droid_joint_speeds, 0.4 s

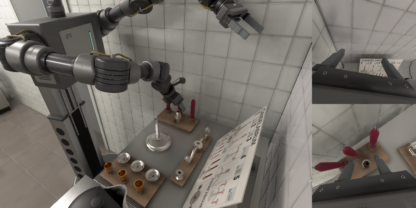R joints 85 5 -106 83 -44 -16 -69, 588 75 985, 31 41 -86, 80 -60 0, 60. L joints 116 -22 133 31 47 3 46, 845 4 1371, 75 -40 -53, -46 -89 2, 110. Torso joints 855. Camera 742 -690 1507, -29 79 -54, 95 31 -5

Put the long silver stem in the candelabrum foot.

[-0.17, 0.00, -0.09, -0.13, 0.17, -0.05, -0.16, 0.45, 0.00, 0.00, 0.00, 0.01, 0.00, -0.01, 0.00, 0.00, 0.000]
